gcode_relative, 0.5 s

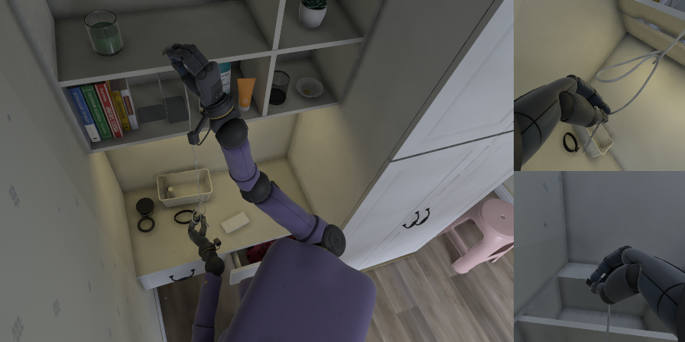R 472 -167 1224, 92 -9 37, -37 4 93, 0, tips 17 36 104, 26 50 106, 7 50 106. L 475 -216 418, 26 -95 -19, -96 -26 0, 0, tips 17 -35 106, 26 -42 107, 7 -42 107. Camera 118 291 1688, 18 -53 -83, -89 -44 9

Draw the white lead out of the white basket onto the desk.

T2 G91 G1 X-1.0 Y3.3 Z-11.9 A1.0 B0.3 C0.0 S0.0
